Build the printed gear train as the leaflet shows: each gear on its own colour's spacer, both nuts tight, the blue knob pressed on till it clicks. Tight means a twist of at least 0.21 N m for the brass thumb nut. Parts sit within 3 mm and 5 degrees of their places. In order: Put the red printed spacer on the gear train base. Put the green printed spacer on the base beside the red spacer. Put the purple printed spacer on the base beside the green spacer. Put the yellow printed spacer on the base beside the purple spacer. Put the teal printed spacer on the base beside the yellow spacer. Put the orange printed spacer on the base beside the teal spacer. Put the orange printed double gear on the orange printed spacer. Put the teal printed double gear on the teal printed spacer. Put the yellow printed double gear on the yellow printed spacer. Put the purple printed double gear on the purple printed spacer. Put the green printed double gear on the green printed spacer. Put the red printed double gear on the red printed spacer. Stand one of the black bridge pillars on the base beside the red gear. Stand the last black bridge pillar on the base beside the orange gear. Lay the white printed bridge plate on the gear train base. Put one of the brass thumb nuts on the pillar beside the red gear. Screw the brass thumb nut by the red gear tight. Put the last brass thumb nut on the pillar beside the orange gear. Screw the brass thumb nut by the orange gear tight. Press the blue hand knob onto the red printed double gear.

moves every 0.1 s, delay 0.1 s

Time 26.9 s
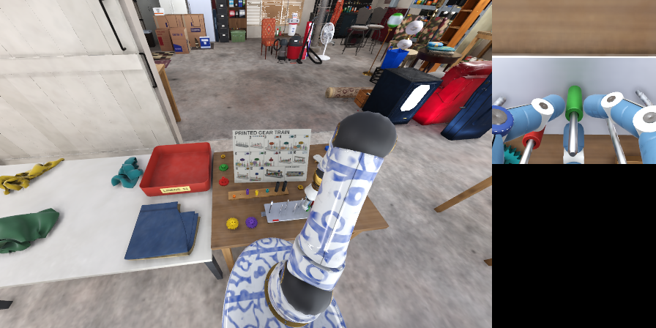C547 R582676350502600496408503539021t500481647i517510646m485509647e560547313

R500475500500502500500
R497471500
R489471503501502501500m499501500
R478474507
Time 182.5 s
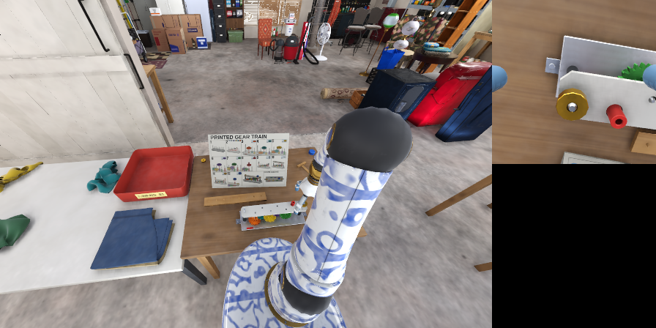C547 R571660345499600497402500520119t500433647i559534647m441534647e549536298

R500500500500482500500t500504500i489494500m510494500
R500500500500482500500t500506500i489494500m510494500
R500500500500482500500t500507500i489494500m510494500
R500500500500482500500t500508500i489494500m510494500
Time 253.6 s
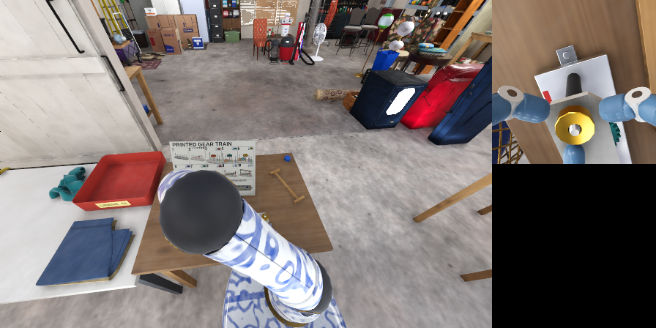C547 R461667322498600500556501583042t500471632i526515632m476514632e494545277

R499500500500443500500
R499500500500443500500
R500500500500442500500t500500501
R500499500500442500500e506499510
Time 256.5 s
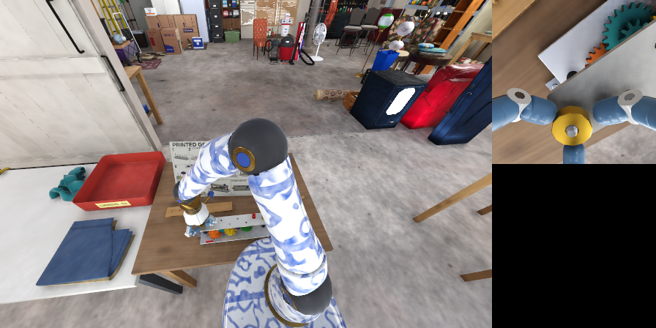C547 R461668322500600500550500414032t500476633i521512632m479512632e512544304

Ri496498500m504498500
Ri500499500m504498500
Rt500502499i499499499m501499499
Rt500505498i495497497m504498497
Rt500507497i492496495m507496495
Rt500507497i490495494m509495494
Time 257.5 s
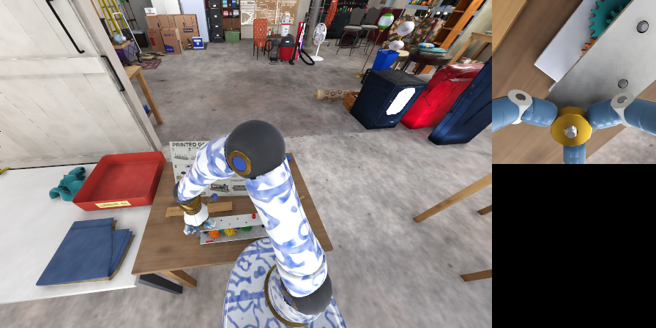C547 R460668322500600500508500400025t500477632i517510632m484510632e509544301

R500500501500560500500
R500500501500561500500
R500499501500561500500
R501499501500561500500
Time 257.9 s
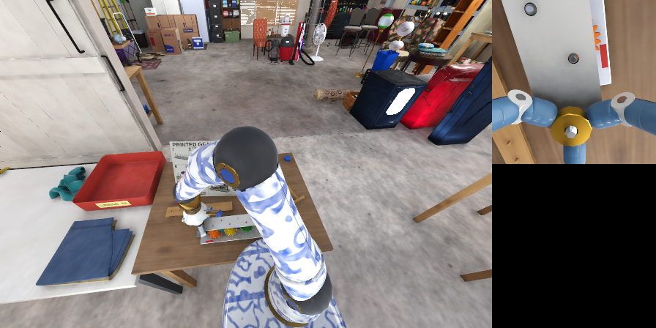C547 R460668322500600500435500424025t500477632i517510632m484510632e507543297

R501500501500560500500e490499485
R501500501500560501500
R501500500500560501500
R502500500499561500500
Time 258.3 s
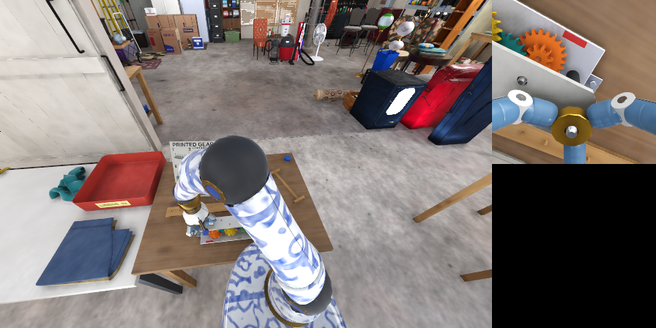C547 R460668323500600501400500503025t500477632i517510632m484510632e503543291

R502500500499560500500
R502500500500560500500
R502500499500560500500e490502484
R502500499500560500500
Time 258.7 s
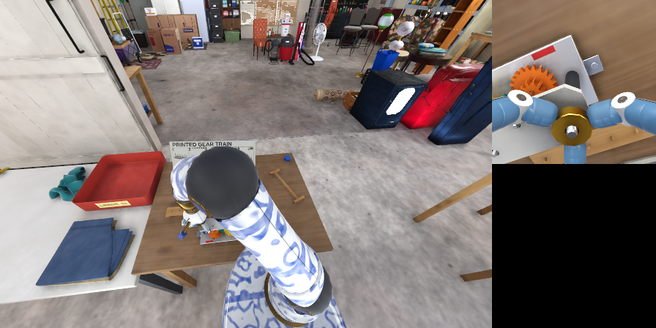C547 R460668323500600500440500580025t500477632i517510632m484510632e499544286

R502500499500560500500
R502500499500561501500
R502500498500560501500
R501500498500560500500e488505483
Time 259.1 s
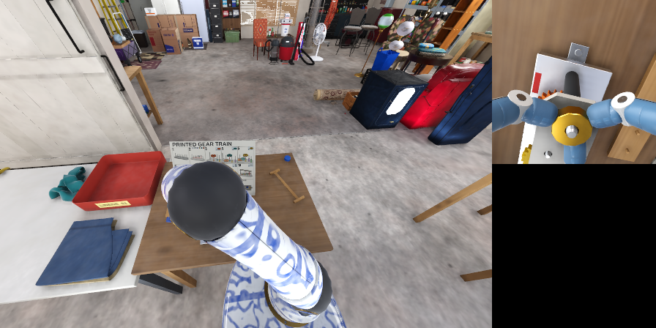C547 R461668323500600500525500597025t500477632i517510632m484510632e495545280

R501500498499560500500
R501500498500560500500
R501500498500561500500
R500500498500561500500e486510481
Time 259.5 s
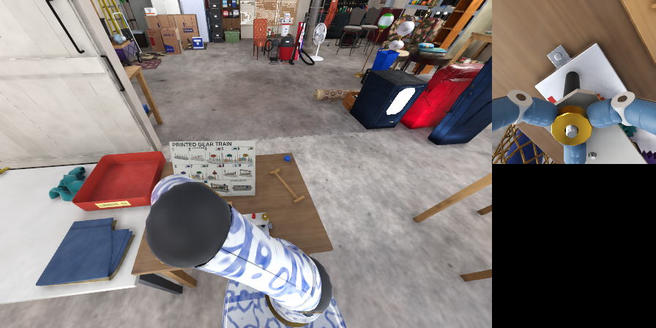C547 R461668322500600500591500541025t500477632i517510632m485510632e490547273

R500500498500560500500
R500500498500560500500
R499500499500560500500
R499500499500560500500
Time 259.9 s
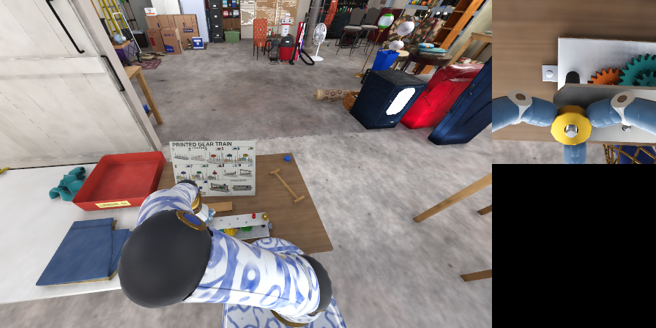C547 R461668322500600500589500454024t500477632i517510632m485510632e485551266

R499500500500549500500
R500500500500526500500
Ri490496494m506495496
hold
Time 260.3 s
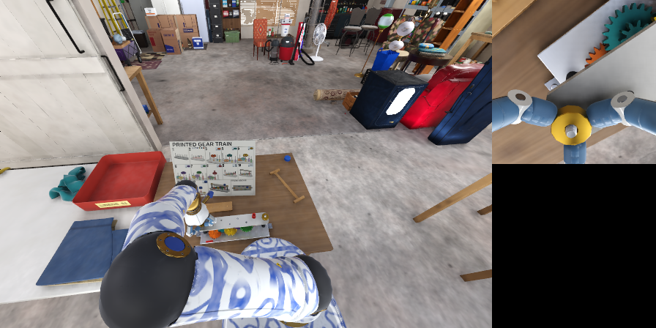C547 R461668322500600500551500414024t500477632i517510632m485510632e481556261

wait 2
Rt500504498i493496496m506496497
R500499500t500502499i497499499m502498499
R500498500t500499500i501500500m499500500
R500498500500496500500t500499500i501501500m499501500
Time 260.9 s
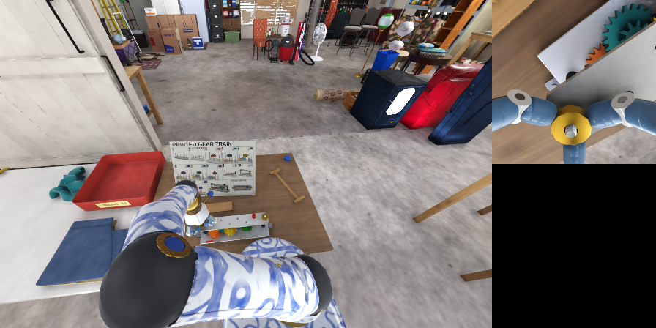C547 R461668322500600500551500414026t500476632i517510633m484510632e481556260

R501499500500476500500t500498499i501501499m499501499e504496505
R501499501500453500500t500498499i501501499m498501499
R501499501500442500500t500495501i505503500m495503500
R500499501500440499500t500495501i506503501m493504501
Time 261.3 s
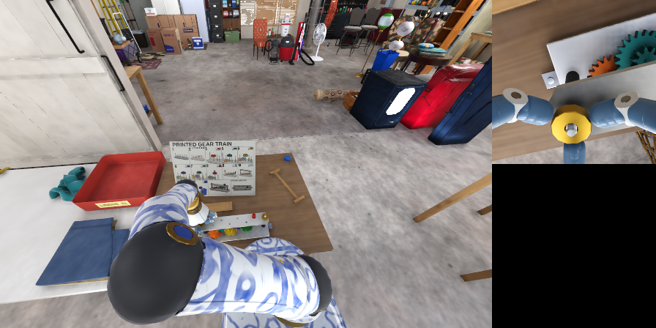C547 R461668322500600500584500446031t500474632i519512632m482511632e483553263

R500500500500440499500t500498501
R500500501500441500500i503501500
R500499501500440500500
R500499501500440500500m499500500e511492514
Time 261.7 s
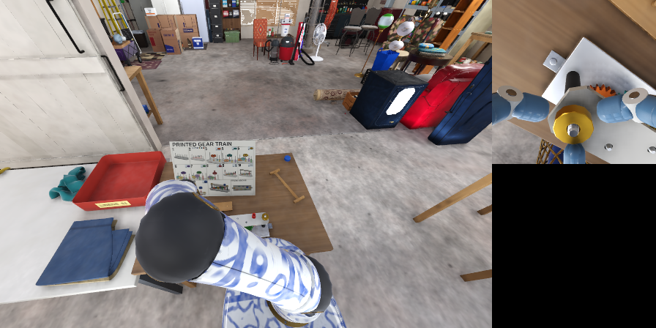C547 R461668322501600500595499532041t500470633i524514633m476514633e488549271

R499500501500441500500
R500500500500440500500
R500500501500440500500
R499499500500440500500
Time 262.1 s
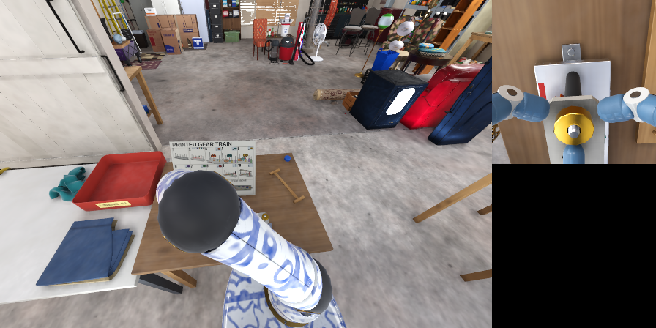C547 R461668322501600501535499594042t500471633i525514633m475514633e493546277

R499499500500441500500
R499499500500440500500
R500500500500440500500e508498512
R499500500500440500500
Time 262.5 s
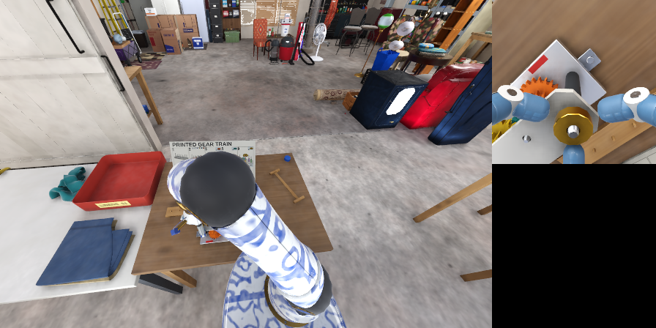C547 R460668323500600501450499586042t500471633i525514633m475514633e498544283

R499500499500440500500
R500500499500441500500
R501500499500441499500
R500500499500440499500
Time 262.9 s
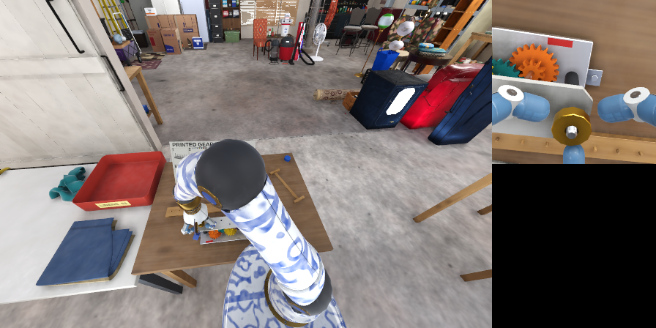C547 R460668322499600500401499515042t500471633i525514633m475514633e501543289

R500499499500440500500
R501499499500441500500
R501500500501440500500e507500510
R500500500500440500500
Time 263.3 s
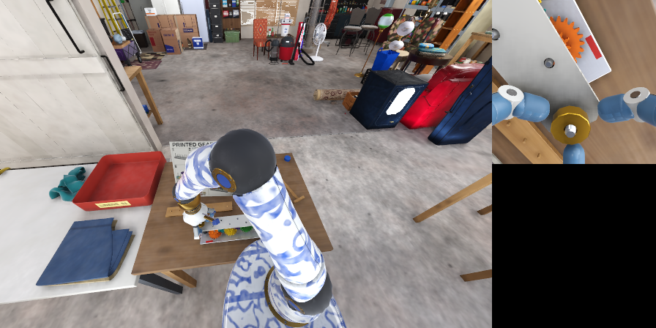C547 R460668322500600500426500433042t500471633i525514633m475514633e505543295

R501500499500441500500
R502500500500440500500
R501501500500440500500
R500502500500445500500e506503511
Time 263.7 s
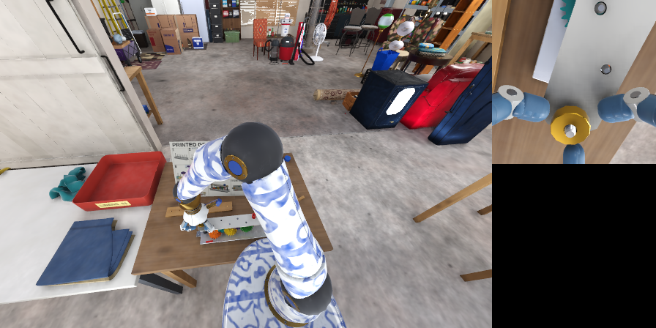C547 R461668322500600499506499400042t500471633i525514633m475514633e509544300

R500502500501465500500
R500500500501486500500
R500500500500498500500
hold
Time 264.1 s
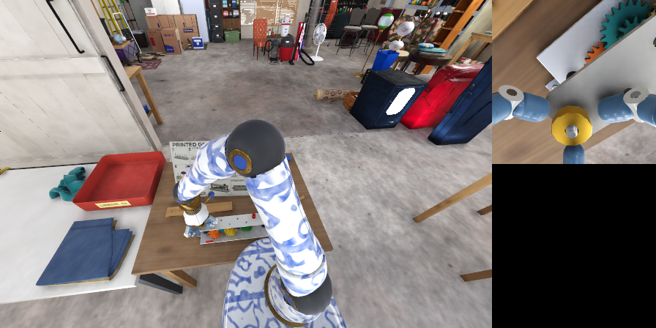C547 R460668322500600500547500412042t500471633i525514633m475514633e510544303

Rt500504500i498499500m503499500
Rt500506500i496497500m505497500
R501499500
Rt500504500i496498500m505497500
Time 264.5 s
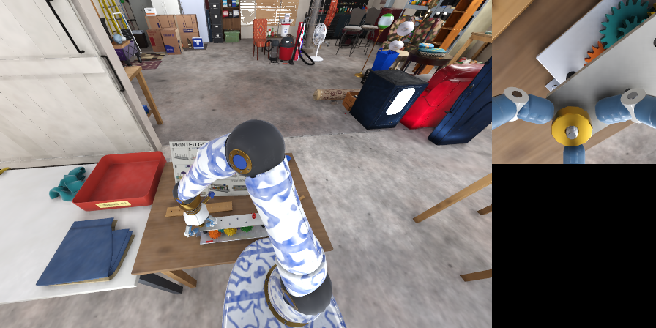C547 R460668322500600499547499412035t500475633i522513633m478513633e510544303

Rt500498500i496498500m505497500
Ri496498500m505497500
Ri496498500m505497500
R500500500i496498500m500500499
